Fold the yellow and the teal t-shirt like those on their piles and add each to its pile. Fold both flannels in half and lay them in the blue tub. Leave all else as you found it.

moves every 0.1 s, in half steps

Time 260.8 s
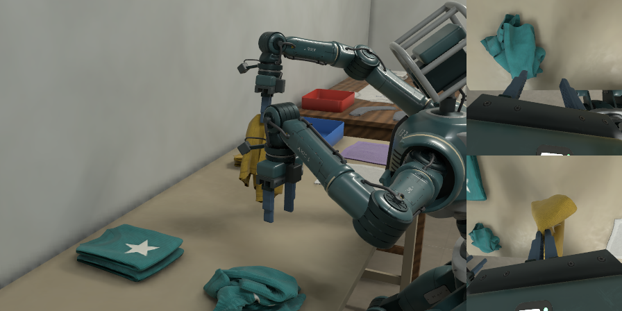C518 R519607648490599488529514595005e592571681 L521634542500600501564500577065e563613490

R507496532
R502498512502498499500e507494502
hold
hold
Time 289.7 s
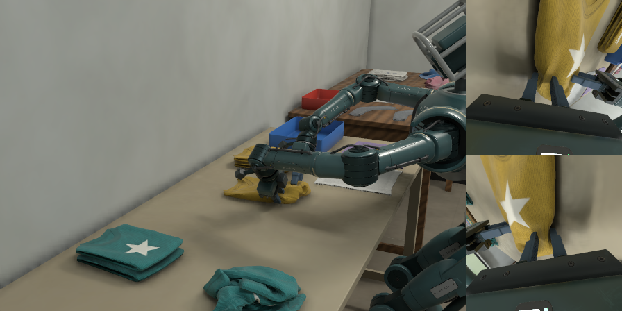C518 R546671687472577442533564569022e617606763 L532671662529576558533436569022e573619583

R501504504500500500490 L498504494501500502490
R502504506500500500490 L498506494500500500490
R504506505500500500494 L498506494500500500494
R503506503 L499506496500500500495
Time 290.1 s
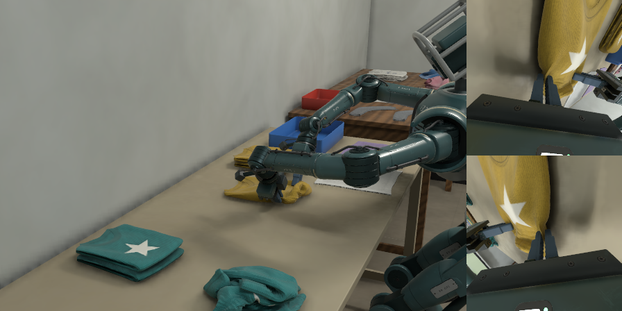C518 R546672688472577442533564569006e618607764 L531672661528576558533435569005e574620582

R503506503 L498504494
R501504504 L497504497
hold
R501502502499500498490 L499502498498498501490
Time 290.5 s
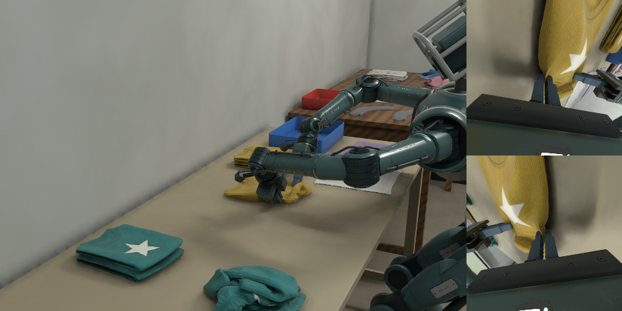C518 R546672689472576442533565569006e618607764 L531672661528576558533435569005e574620582

hold
hold
R501502504502500499500
hold
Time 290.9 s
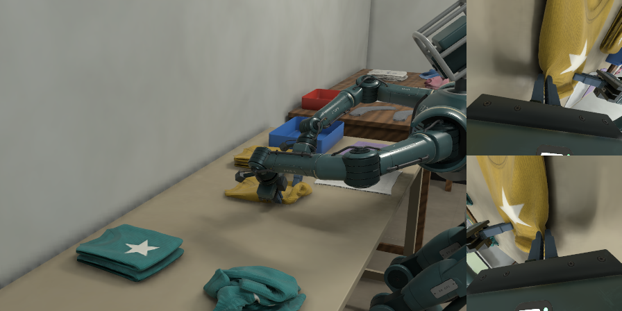C518 R546672688472576442533565569005e618607764 L531673660528576558533436569004e574620582

hold
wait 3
R497492503 L497490499
R495480504 L496478499e498484501
R493470504502500499500 L494468500
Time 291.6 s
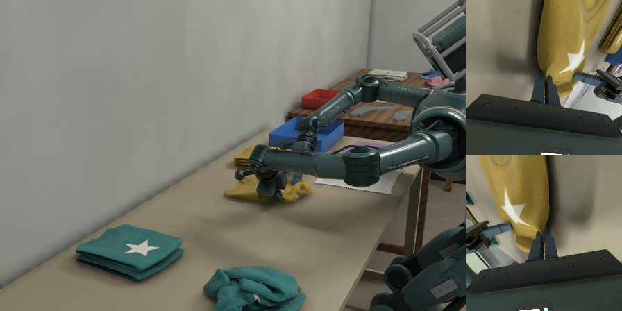C518 R546670689472576442533565569005e618606764 L531670660528577558533436569004e574619582

R491464505 L492462503500502500500
R489458506502500499500 L493458504
R487454506 L493454504
R486452507503500501500 L489450504501500502500
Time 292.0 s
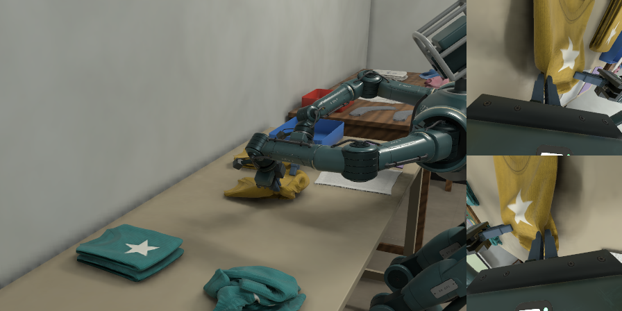C518 R543662690472577443533564569005e618602764 L530662661528577558533436569004e573616583

R486450507503500503500 L487448505499500504500
R483444506503500503500 L486444507500500506500
R484442508503500503500 L484442508502500506500
R482440508504500505500 L480440509502500506500
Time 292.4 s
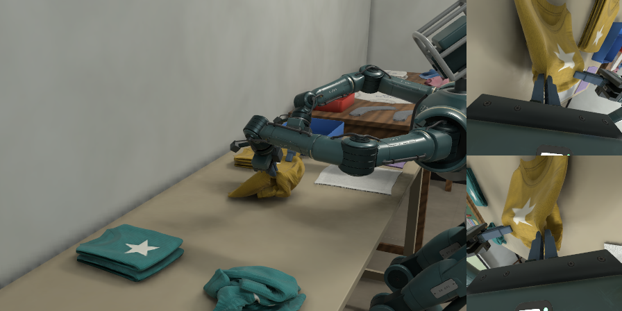C518 R540650691470578444532563571005e619597762 L526650663525577558536437569004e572613585

R482440508504500505500 L480440509502500506500
R480438509506500504500 L479440512500500506500e490476520
R477438512506500506500 L477438512501500508500e491468522
R475438513506500506500 L477438512503500509500
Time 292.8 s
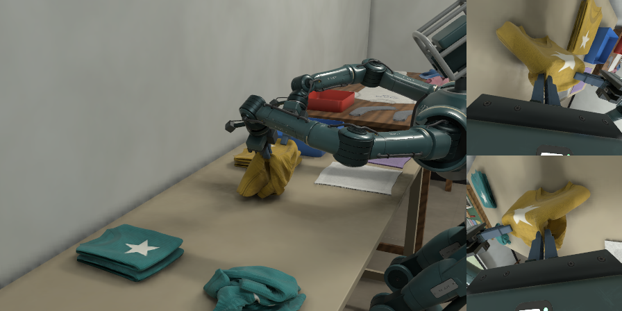C518 R536637693467579447530561573005e619591759 L522637665522578559539438568004e569607589

R475440515505500509500 L475440513503500509500
R475440513507500508500 L474440515501500510500
R474442515507500508500 L474442517502500512500
R474444515507502508500 L476444517502500512500
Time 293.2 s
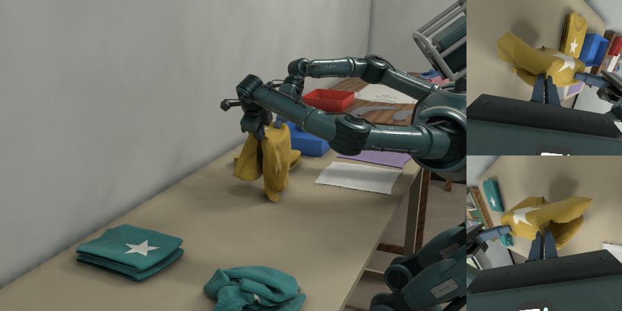C518 R530624697463579451526560576005e619587754 L516623668516578560543440567004e567602595

R476446517508500510500 L476448517503500509500
R479448518507500508500 L479450520503498509500
R482454521507500508500 L483454523501498510500
R485456524507502508500 L486456526501500510500
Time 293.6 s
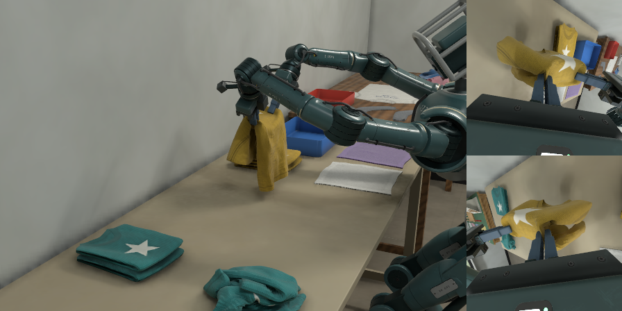C518 R526613700458579455523557579005e618584749 L512613672509578561547442567004e566598602

R488460527506502506500 L490460527501500510500
R490464527506500506500 L493464528501500510500
R494468525506500506500 L492468526501500508500e501478523
R495474523504500505500 L496474525502500506500e502480518
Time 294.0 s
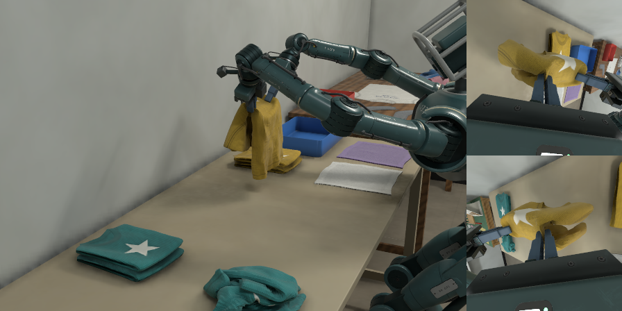C518 R524605706454579459521554581005e619582747 L510605678504578562551445566004e565593608

R496480520503500503500 L498480520502500506500
R497488510 L498490511
R499496503503500501500
R500500500
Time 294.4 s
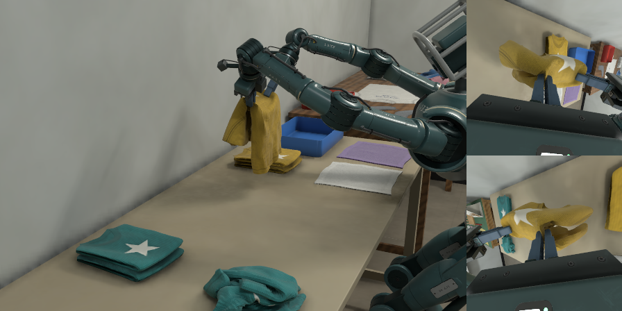C518 R523602709453579460520554582005e619581746 L510602681503578562552446566004e565591610

hold
hold
hold
hold
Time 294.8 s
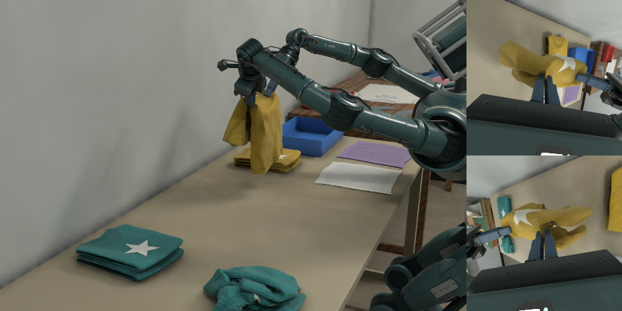C518 R523602709453579461520553582005e619581746 L510602681503578563552445566004e565591610

hold
hold
hold
hold
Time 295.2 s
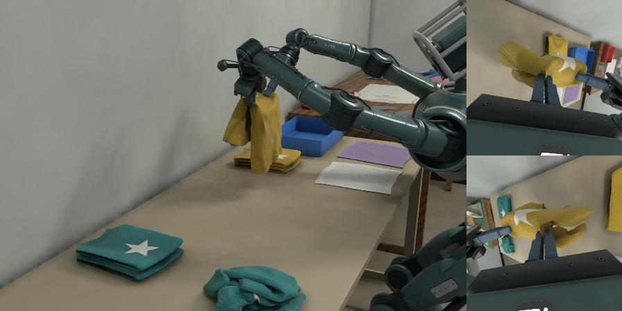C518 R523602709453579461520553582005e619581746 L510602681503578563552445566004e565591610

hold
hold
hold
hold
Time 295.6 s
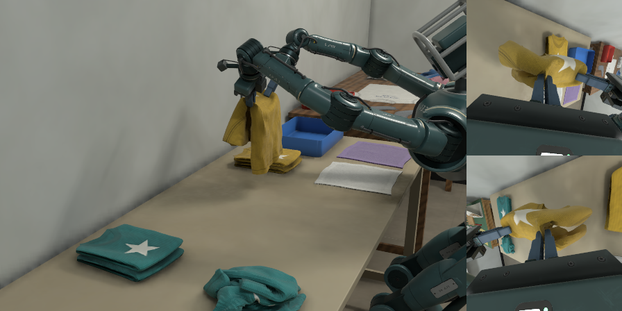C518 R523602709453579461520553582005e619581746 L510602681503578563552445566004e565591610

hold
hold
hold
hold
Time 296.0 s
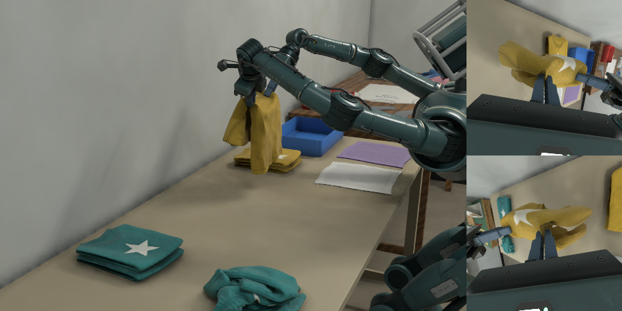C518 R523602709453579461520553582005e619581746 L510602681503578563552445566004e565591610

hold
hold
hold
hold
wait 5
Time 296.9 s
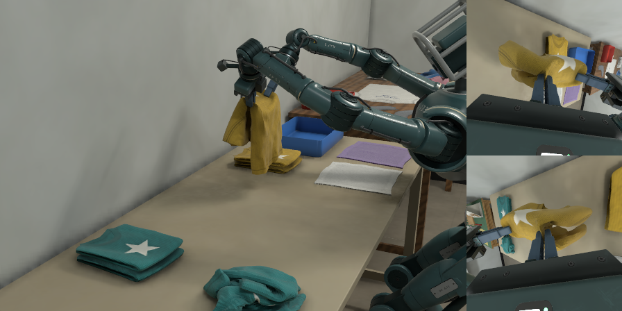C518 R523602709453579461520553582005e619581746 L510602681503578563552445566004e565591610

R500502500e503490508 Le500496494
Re503484514 L500502500e499492490
Re501482516 Le500490487
Re502480518 Le500488487
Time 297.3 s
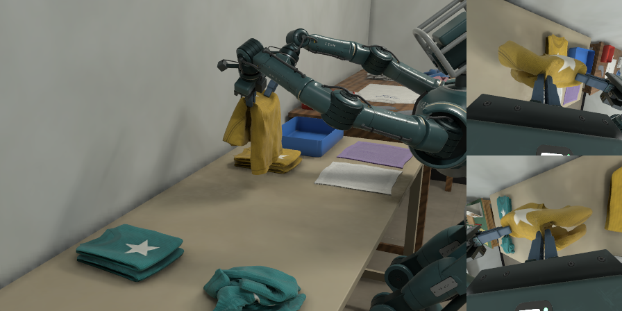C518 R523602709452579460520553582005e619578748 L510602681502578563552446566004e565590608

R501502502e503476520 Le499484485
Re502474518 Le499482484
Re502472518 Le499480484
Re500470519 Le500478483
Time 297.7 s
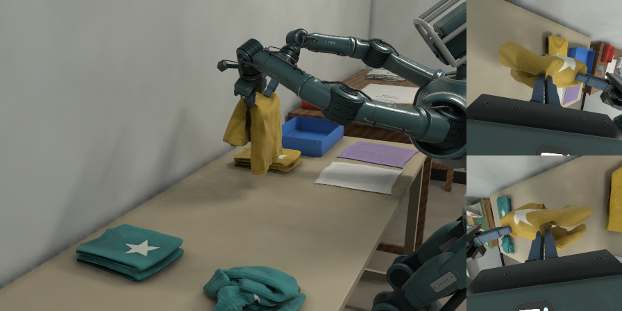C518 R523602709452579461520553582005e620573752 L510602681502578562552446566004e565586605

Re500472517 Le501478485
Re501472515 Le500478487
Re500472513 Le500478487
R502498499e499474511 Le501478489
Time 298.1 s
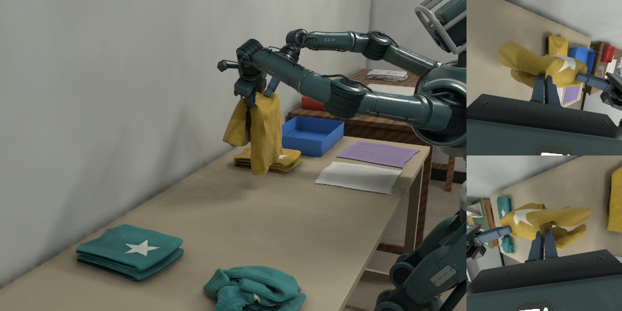C518 R523602709452579461520553582005e619567755 L510602681503578562552446566004e565581602

Re499478511 L502498499e501480489
Re499480509 Le501484491
hold
Re499488503 L500498500e501490496
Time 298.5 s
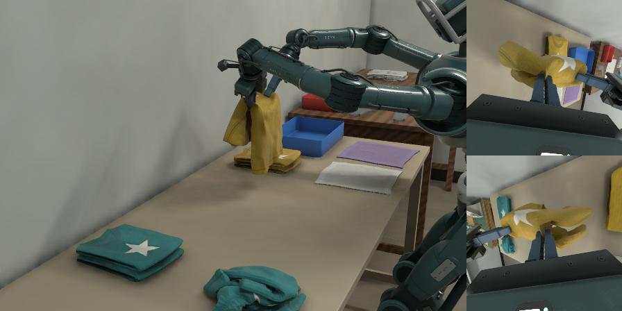C518 R523602709452579461520553582005e619563757 L510602681502578562552446566004e565578601

R500498500 Le501490497
hold
hold
hold
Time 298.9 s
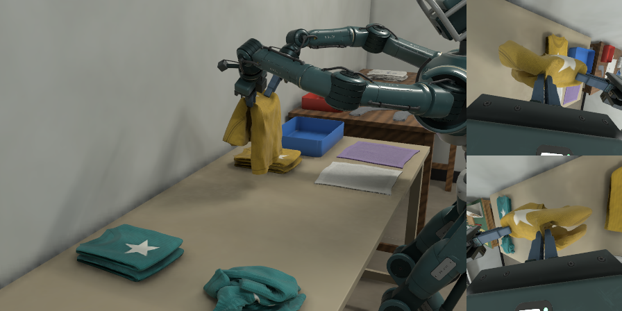C518 R523602709453579461520553582005e619562757 L510602681502578562552446566004e565576600

hold
hold
hold
R500500500
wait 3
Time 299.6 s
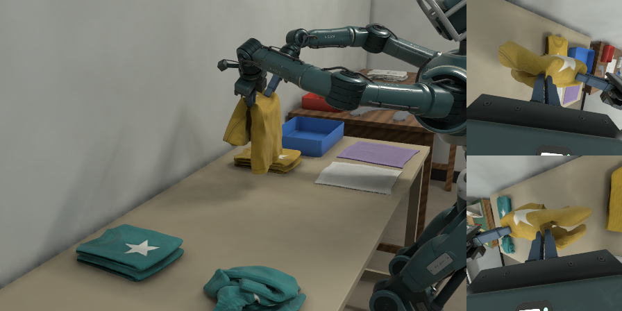C518 R523602709452579461520553582005e619561757 L510602681503578562552446566004e565576600

R501498508501500502500 L501500508501500502500
R504498518501500504500 L504498518501500504500
R505496528502500506500 L505496526502500506500
R505496532502500506500 L504496530503500508500
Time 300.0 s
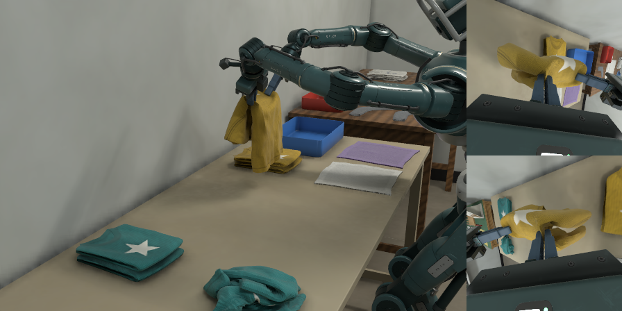C518 R524602713450578461519553583005e621561760 L510601685500577563553446566004e565576601

R504496537504500507500 L505496534503500508500
R505496540504500507500 L505496539504500507500
R505494545504500507500 L504494543505500509500
R504494547505498509500 L504494547504500511500
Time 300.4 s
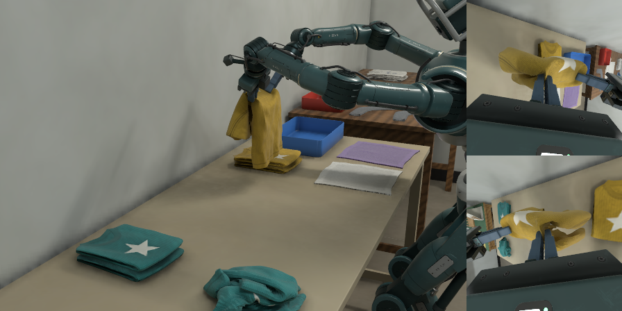C518 R525601722446576464516551584005e624560767 L511601694495575565556448564004e564576604

R502494550506498511500 L505494551504500511500
R502494554504500511500 L504494554506498511500
R502494556504500511500 L502496556506498511500e496490525
R501496559506500511500 L501496557505500513500
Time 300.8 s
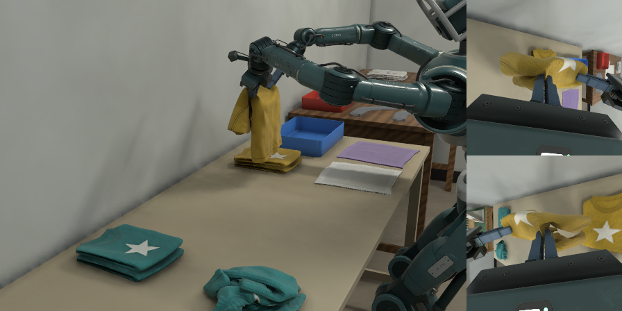C518 R525600734440572466511550586005e629561774 L512600706489573568560450563004e562575609

R499496559506500513500 L499496559505500513500
R498498562506500513500 L497498560506500513500
R495498565506500513500 L496500563507500514500
R495498565507500514500e522506526 L497498565507498514500
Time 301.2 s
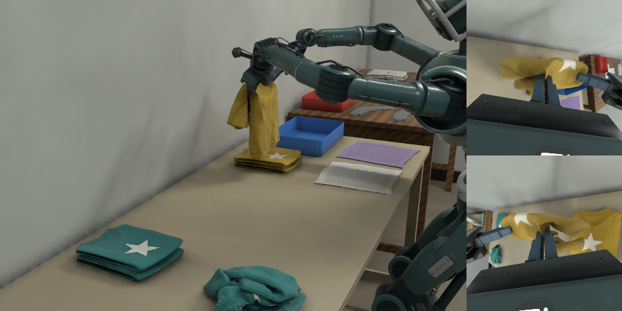C518 R525599747433568470507546588005e634563780 L511599719482568571565454561004e561575617

R494498568507500514500 L496498567507498514500
R492498568509502514500 L494498570508500516500
R489502567509502514500 L491500566505500515500
R486500564507500514500 L486500564505500515500
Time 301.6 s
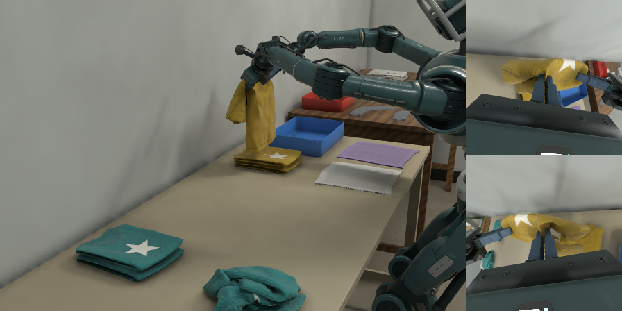C518 R523599762426563474503541591005e637565785 L509599733474563573569459559004e560575627

R485500562507500514500 L485500560507500514500
R481500555507500514500 L483500555507498514500e503502546
R476500548507500514500 L478502548507498514500e504500547
R474500543506500513500 L475502545507500514500
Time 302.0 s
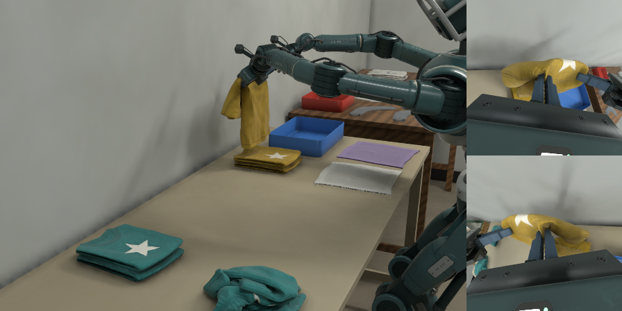C518 R519600773420556477499537593005e638571788 L505599745468556576573464558004e561576638

R471502538506500513500 L471504539506500513500
R469504534506500513500 L470504536506500513500
R468506530506500513500 L469506532506500513500
R467508528506500513500 L470508529506500513500
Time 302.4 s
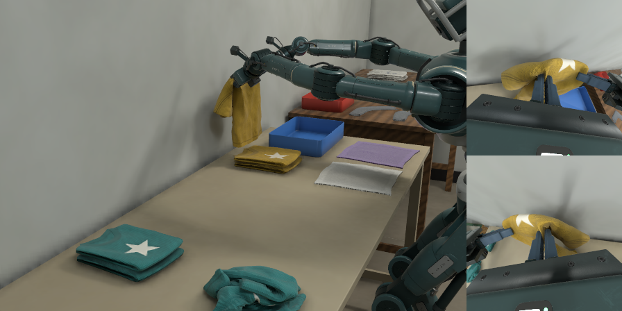C518 R512601781416550480496533594005e634577785 L498600752463549579576468556004e562580648

R471508525506500511500 L471508525506500511500
R473508520503500509500 L474508522503500509500
R478506516503500508500 L479506518503500508500
R481504513504502507500 L482504515502498506500
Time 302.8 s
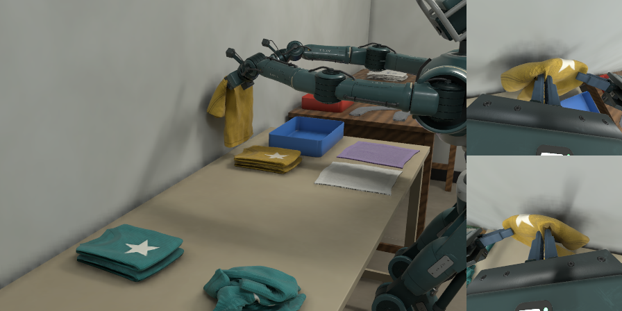C518 R507603785413545481495530595005e629582781 L493602757460545580578471555004e565584657

R490502508 L490502508
R497500503501500502500 L496502501501500502500
R500498500
L499500498
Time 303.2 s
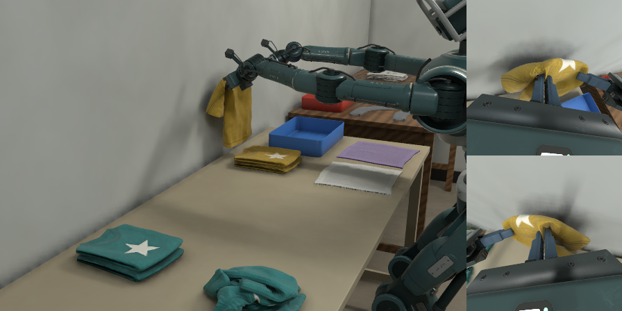C518 R506603786412544482495529596005e627583780 L492603757459544580578471555004e566585659

hold
hold
hold
hold
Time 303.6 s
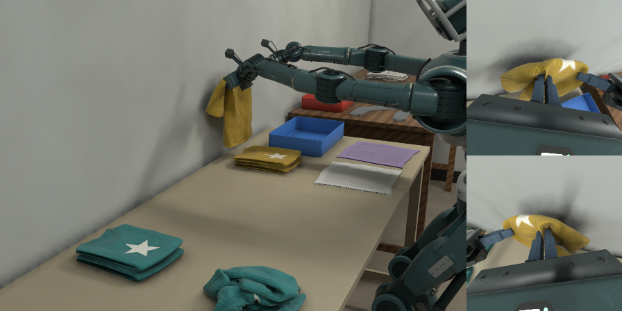C518 R506603786412544482495529596005e627583780 L492602757459544580578471556004e566585659

hold
hold
hold
hold
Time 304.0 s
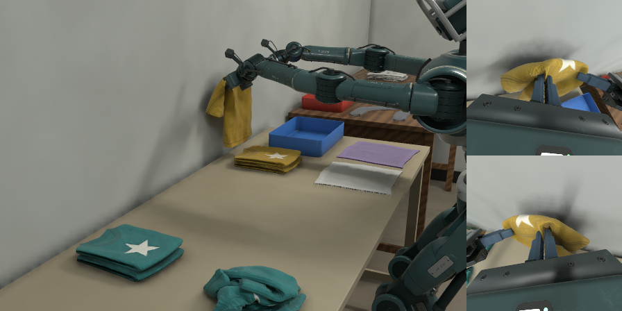C518 R506603786412544482495529596005e627583780 L492602757459544580578471556004e566585659

hold
hold
hold
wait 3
R502500499 L502500499
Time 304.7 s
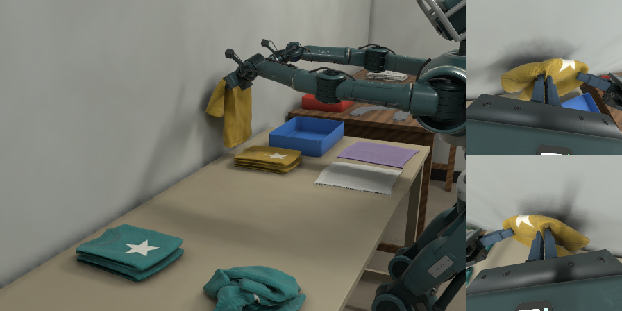C518 R506603786412544482495529596005e627583780 L492602757459544580578471556004e566585659

R507506496499500498500 L508504497499500498500
R514510493500500494500 L514512493497498497500
R522516490500502494500 L522516490496498495500
R524518490500502494500 L523520488496498495500
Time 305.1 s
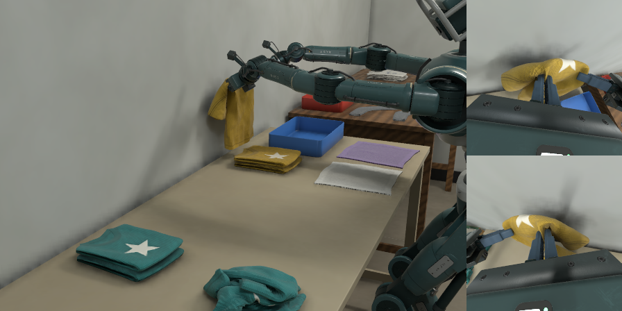C518 R509605784413547482496530595005e630582783 L495605756460547579577470557004e564585654

R526522489497500491500 L525522487496500493500
R526524489497500491500 L525524487495500491500e492488475
R530528488496500489500 L527526486494500489500e493490475
R531528485494500489500 L529528486494500489500e493496475
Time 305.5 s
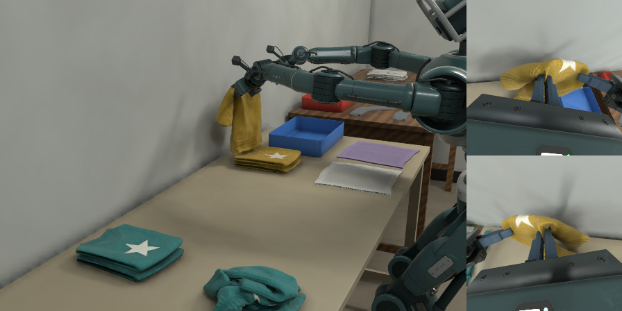C518 R514610782417552481499532595005e635580787 L501610754462552577574467558004e562583648

R531530485495500487500 L533530485492500488500
R533534485495502485500 L533532485492500488500
R535530484495502485500 L534530482492498488500
R535530484495500485500 L534532482491498486500
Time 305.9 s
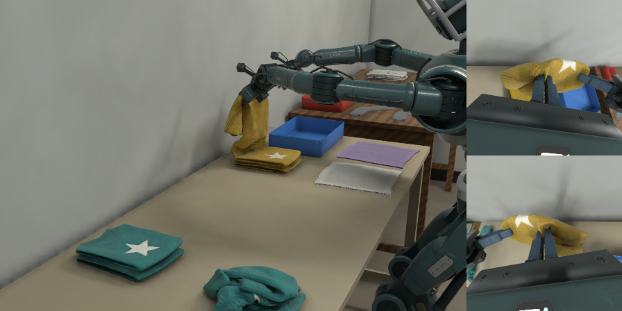C518 R521616778422559480504536593005e639578790 L508617750467559574571464561004e561583643

R535534484494500483500 L535532484490498484500
R535536484494502483500 L535534484490500484500
R535536484494502483500 L535536484490500484500
R533534485494500483500 L532536483490500484500e499500490
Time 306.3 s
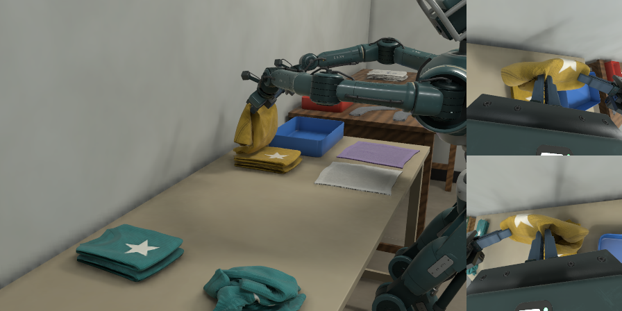C518 R529624775429567478509540591005e641577792 L515624747473567569566460564004e560583640

R531536485493500481500 L531536485490500482500e501496496
R533538485492500482500e503498501 L531536485490500482500e499502496
R533538485492502482500 L533538485490500484500
R532538487492500482500 L531538485490498484500
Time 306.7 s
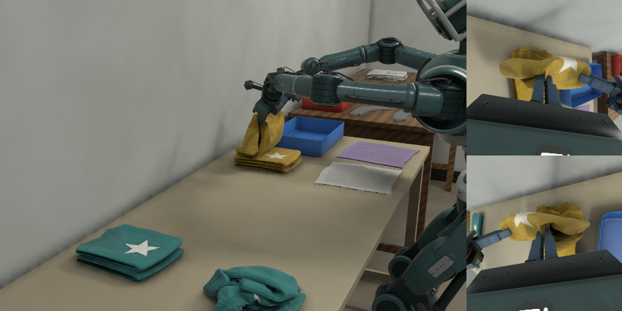C518 R535632771439575474515543589005e642577793 L522632743482574564561457567004e560583639

R529538486492500482500 L531538485492498482500
R530538488492500482500 L529538486492500482500
R529536486492500484500 L527536486492500482500
R527536486492500484500 L527536486492500482500
